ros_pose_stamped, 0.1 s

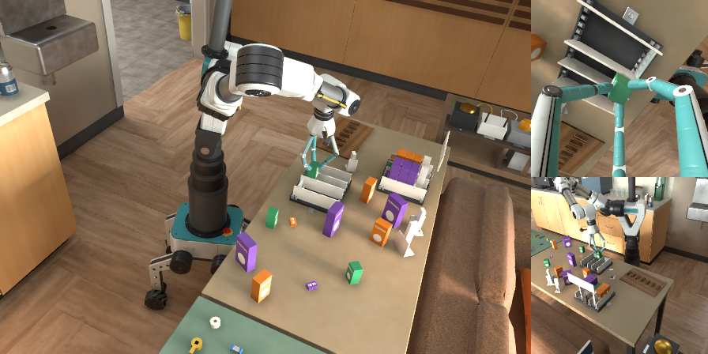R 388 -190 909, 3 11 -99, -94 35 1, 28, tips 0 -17 197, 19 10 199, -20 11 199. Base. Camera 235 -1366 1781, 0 78 -63, 99 7 8
pose: {position: {x: 0.3882, y: -0.1902, z: 0.9092}, orientation: {x: -0.569, y: 0.820, z: 0.038, w: 0.045}}
gripper: {position: 0.0281}
thumb: {thumb_x: 0.0000, thumb_y: -0.0169, thumb_z: 0.1973}
index: {index_x: 0.0193, index_y: 0.0098, index_z: 0.1990}
middle: {middle_x: -0.0198, middle_y: 0.0112, middle_z: 0.1989}
base: {forward: 0.0000, left: 0.0000, turn_left: 0.000}

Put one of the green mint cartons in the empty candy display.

pose: {position: {x: 0.3900, y: -0.1809, z: 0.8919}, orientation: {x: -0.570, y: 0.822, z: 0.008, w: -0.003}}
gripper: {position: 0.0134}
thumb: {thumb_x: 0.0000, thumb_y: -0.0101, thumb_z: 0.1953}
index: {index_x: 0.0011, index_y: 0.0044, index_z: 0.1930}
middle: {middle_x: -0.0018, middle_y: 0.0042, middle_z: 0.1929}
